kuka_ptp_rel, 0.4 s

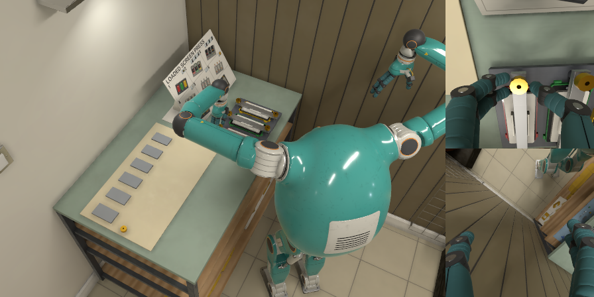R joints -17 109 62 122 -55 106 137, 267 -350 1153, 0 0 -100, 0 100 0, 126, tips 0 -75 146, 12 74 147, -12 74 147. L joints 77 67 -74 95 -93 77 -2, 491 288 861, 0 -1 -100, 69 -72 1, 27, tips 0 23 145, 12 -22 147, -12 -22 146. Torso joints 472. Base. Camera -711 571 2262, 60 -15 -79, -23 -97 0

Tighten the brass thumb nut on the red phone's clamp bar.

L: PTP_REL {A1 -1.07, A2 -0.23, A3 1.75, A4 -0.53, A5 -0.25, A6 1.10, A7 49.28}
L: GRIP(28.2)
